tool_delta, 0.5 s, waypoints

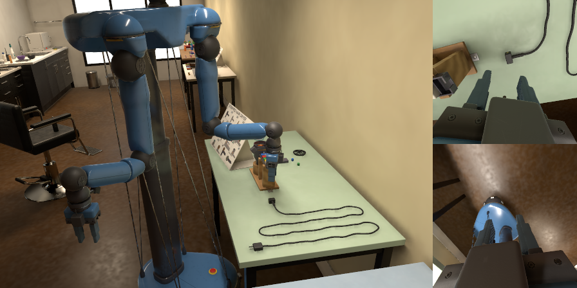R -456 698 878, 0 100 0, -100 0 4, 40. L 218 748 1325, -1 100 0, -28 -1 -96, 48. Base. Camera 886, -2 40 92, 100 5 0

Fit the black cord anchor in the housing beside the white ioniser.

R500500499500500500500 L505514555506492589500 B499500500
